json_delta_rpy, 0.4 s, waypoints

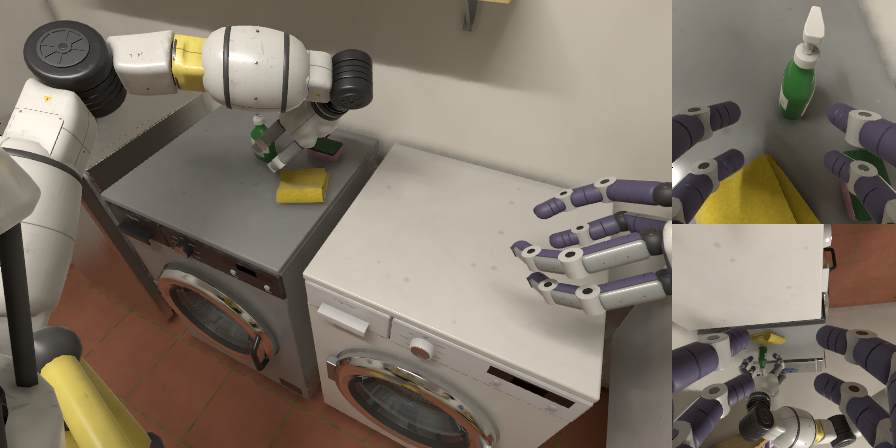R 710 -97 249, -6 77 -64, -100 -8 0, 70, tips 29 -48 235, 29 47 235, -29 47 235, -29 -48 235. L 761 577 109, -2 70 -71, 99 13 9, 92, tips 29 59 234, 29 -59 234, -29 -59 235, -29 59 235. Camera 230 -129 704, 49 48 -73, 67 -74 -4

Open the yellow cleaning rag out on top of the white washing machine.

{"right": {"position": {"x": 0.2, "y": 0.2, "z": -0.2}, "thumb": {"thumb_x": 0.0, "thumb_y": 0.0, "thumb_z": 0.1}, "index": {"index_x": 0.0, "index_y": 0.4, "index_z": 0.1}, "middle": {"middle_x": 0.0, "middle_y": 0.4, "middle_z": 0.1}, "ring": {"ring_x": 0.0, "ring_y": -0.4, "ring_z": 0.1}}, "left": {"position": {"x": -7.3, "y": -18.1, "z": 4.3}, "rotation": {"roll": -16.3, "pitch": -5.0, "yaw": 9.0}, "grip": 0.34, "thumb": {"thumb_x": 0.0, "thumb_y": -10.1, "thumb_z": 0.1}, "index": {"index_x": 0.0, "index_y": 10.3, "index_z": -0.9}, "middle": {"middle_x": 0.0, "middle_y": 11.4, "middle_z": -0.9}, "ring": {"ring_x": 0.0, "ring_y": -11.4, "ring_z": -0.9}}}
